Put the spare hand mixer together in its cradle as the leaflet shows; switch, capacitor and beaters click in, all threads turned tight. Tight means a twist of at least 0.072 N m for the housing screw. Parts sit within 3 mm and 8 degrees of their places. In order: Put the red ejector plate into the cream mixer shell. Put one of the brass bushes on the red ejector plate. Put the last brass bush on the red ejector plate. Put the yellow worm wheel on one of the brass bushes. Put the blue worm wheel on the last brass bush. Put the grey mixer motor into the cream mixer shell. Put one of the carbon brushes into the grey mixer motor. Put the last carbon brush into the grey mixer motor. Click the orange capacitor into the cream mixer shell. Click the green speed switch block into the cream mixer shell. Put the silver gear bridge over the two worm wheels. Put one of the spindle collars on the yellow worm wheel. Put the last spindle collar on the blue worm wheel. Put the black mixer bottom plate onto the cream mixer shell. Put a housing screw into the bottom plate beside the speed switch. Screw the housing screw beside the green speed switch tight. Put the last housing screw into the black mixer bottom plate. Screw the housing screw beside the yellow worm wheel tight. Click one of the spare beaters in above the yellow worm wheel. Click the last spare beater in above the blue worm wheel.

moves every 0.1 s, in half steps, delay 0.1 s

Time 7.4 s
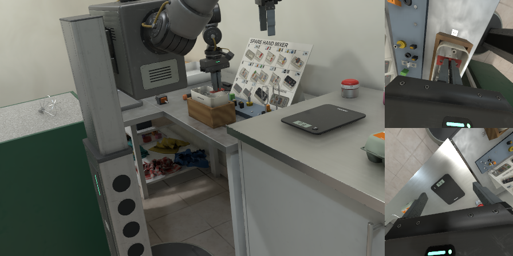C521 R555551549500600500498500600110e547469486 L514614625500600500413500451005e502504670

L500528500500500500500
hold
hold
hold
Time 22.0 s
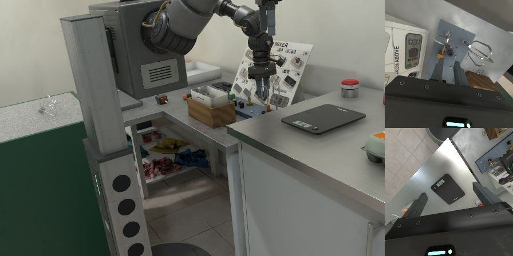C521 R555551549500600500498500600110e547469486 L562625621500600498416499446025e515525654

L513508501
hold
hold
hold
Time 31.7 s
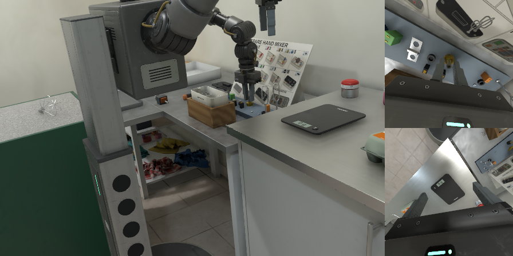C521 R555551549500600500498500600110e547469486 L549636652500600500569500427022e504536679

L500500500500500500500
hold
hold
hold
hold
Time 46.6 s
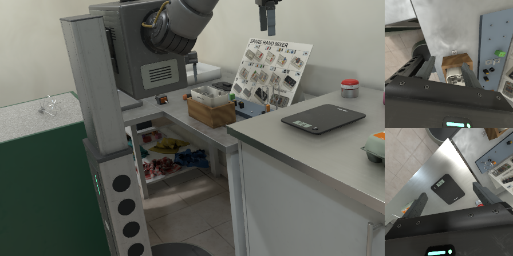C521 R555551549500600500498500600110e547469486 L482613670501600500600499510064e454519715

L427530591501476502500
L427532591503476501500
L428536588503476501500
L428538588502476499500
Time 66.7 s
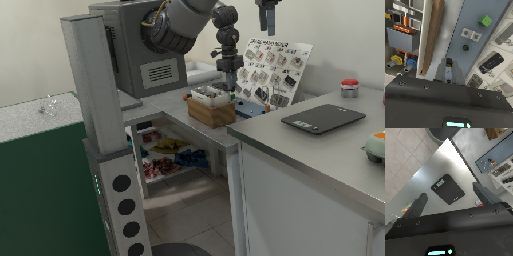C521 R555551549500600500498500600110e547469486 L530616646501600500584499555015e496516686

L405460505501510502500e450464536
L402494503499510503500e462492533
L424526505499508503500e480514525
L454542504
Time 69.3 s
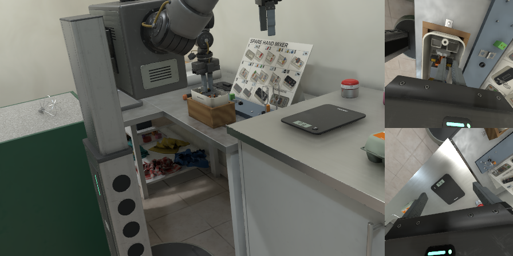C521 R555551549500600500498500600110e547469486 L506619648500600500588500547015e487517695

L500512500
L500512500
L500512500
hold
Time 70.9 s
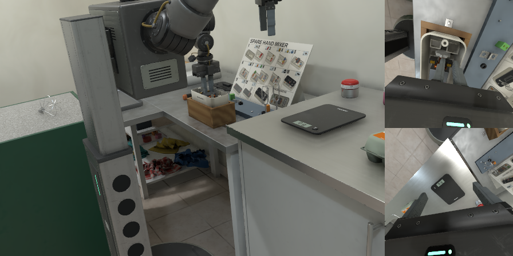C521 R555551549500600500498500600110e547469486 L506622648500600500588500547019e488519696

L500460500
L504434498500502500500
L513424495500508500500
L524434490503522501510
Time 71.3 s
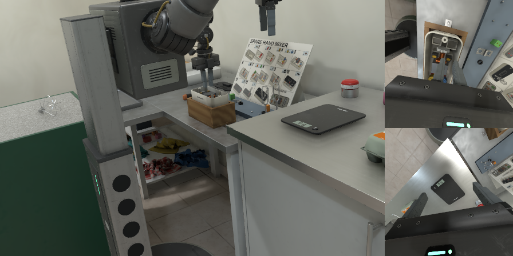C521 R555551549500600500498500600110e547469486 L507612647500600500589500546019e486514696

L534462488503552503500e516462470
L542492487505578502500e530484464
L550510484504588500500e538500461
L555518482506590500500
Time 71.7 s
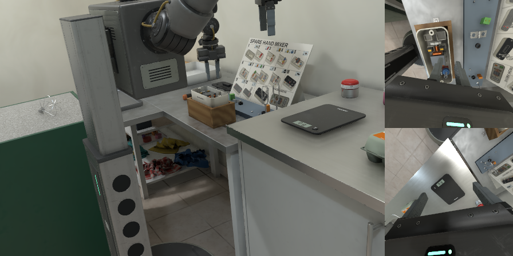C521 R555551549500600500498500600110e547469486 L514606645499600503600500507029e488506690

L557520481506590498500
L559522480506590498500
L561522479505592496500e532508463
L560522478504592494500
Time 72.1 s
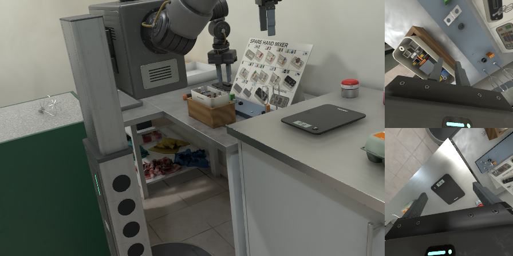C521 R555551549500600500498500600110e547469486 L526610641503600506585501447029e496508682

L560520478504590494500
L559522476504590494500
L560522478503590492500
L560522478501590491500e516512481
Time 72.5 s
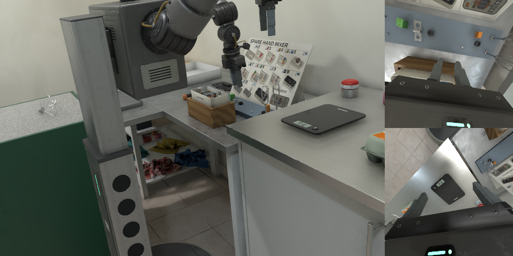C521 R555551549500600500498500600110e547469486 L538615636510599504535500406029e502511675

L559520476500590494500
L557520476500590494500
L558520474497592493500
L557522475497590493500
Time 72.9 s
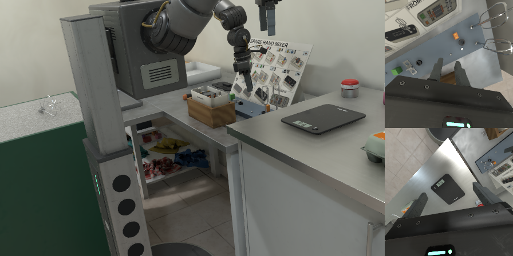C521 R555551549500600500498500600110e547469486 L550619631515599496473500404029e505514671

L557522475495592493500
L553522476496588495500e519532477
L549522478496578495500e518546482
L534520484497558497500e517544482
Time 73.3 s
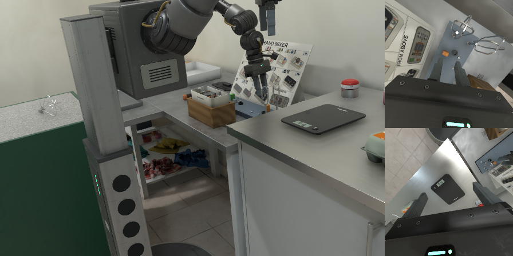C521 R555551549500600500498500600110e547469486 L562624626512598484421499438029e509519666

L518512491497530497500e509524490
L506502498499510498500
L498498501
hold
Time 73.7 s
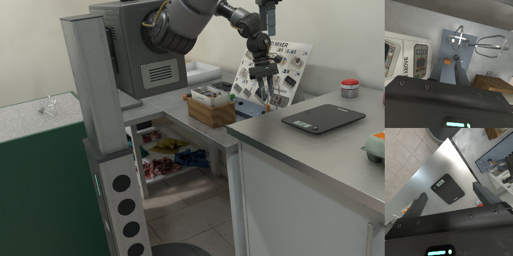C521 R555551549500600500498500600110e547469486 L565626624509598480411500455029e511525664

hold
hold
L501522502500496500500
L502542504500492500500
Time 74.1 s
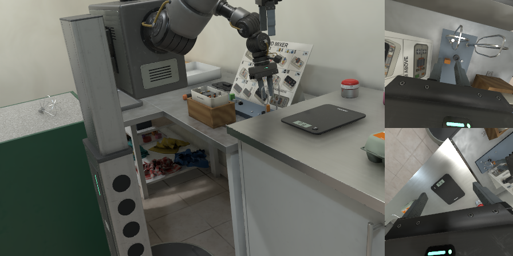C521 R555551549500600500498500600110e547469486 L565626624510598481411500455029e511525664

L501552502
L501544502
L499526498
hold
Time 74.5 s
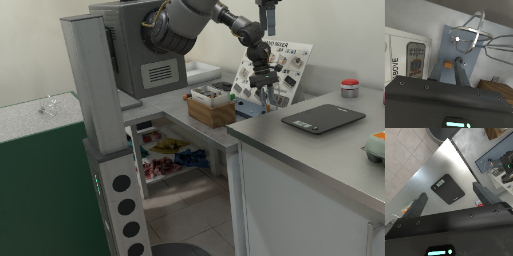C521 R555551549500600500498500600110e547469486 L565636625510598481412500452029e512532663

hold
L498500501500498500471
hold
hold
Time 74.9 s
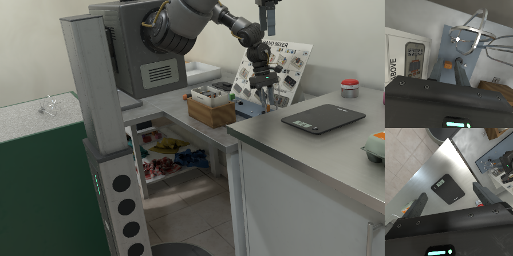C521 R555551549500600500498500600110e547469486 L565636625510598481413500451029e512532663

hold
Le499506507
hold
hold
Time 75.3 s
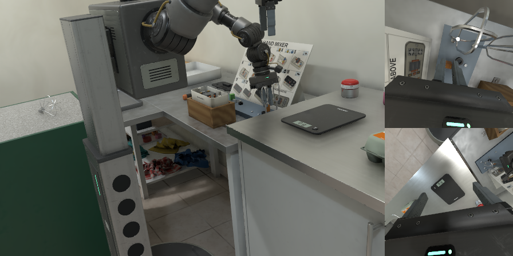C521 R555551549500600500498500600110e547469486 L565636625510598481413500451017e512533664

hold
hold
L500482500
L494460502
L468442511
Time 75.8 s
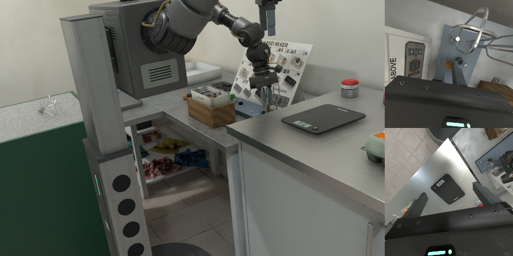C521 R555551549500600500498500600110e547469486 L565635625510598481413500451017e512533664

L437434521500502500500
L416430528
L406430534
L402434534
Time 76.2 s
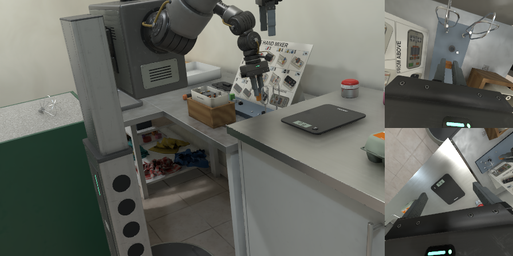C521 R555551549500600500498500600110e547469486 L555622628511598481413501451017e506521674

L402442534
L397450534e429448559
L392458536e423454560
L388472537e423470560
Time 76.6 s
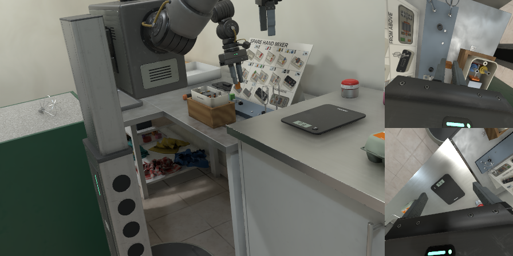C521 R555551549500600500498500600110e547469486 L535610635511598481413501451017e492509688

L387486540e421484561
L385500541499502503500e420496559
L389512539e421508556
L400520535e431518548
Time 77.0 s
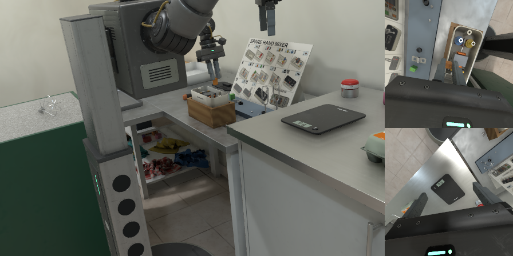C521 R555551549500600500498500600110e547469486 L512606643511598481412500452017e476505700

L418528527e443538545
L449540517e467556535
L477544507e491556521
L494530502
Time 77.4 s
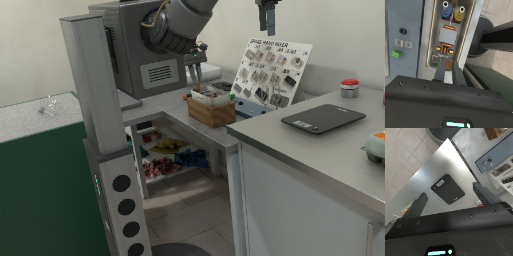C521 R555551549500600500498500600110e547469486 L495612649510598480412500452017e464513710

L500510500
hold
L499500498
hold
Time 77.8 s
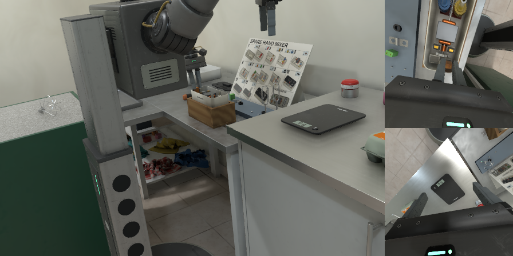C521 R555551549500600500498500600110e547469486 L494616649510598480412499452017e464517711

hold
L502502499501500497500
L502504499
L499508498
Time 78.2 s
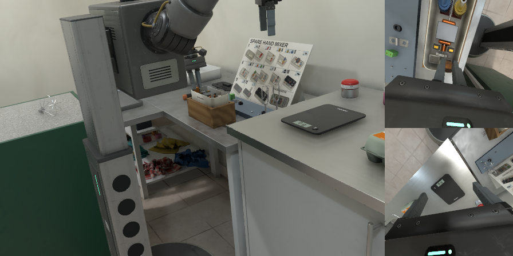C521 R555551549500600500498500600110e547469486 L494616649510598481412500452017e464517711

L497512499
L500512500
L500500500
hold
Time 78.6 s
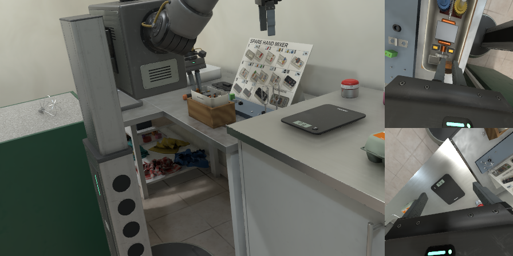C521 R555551549500600500498500600110e547469486 L494618649511598481412501452017e465519711

L500494500
hold
hold
hold
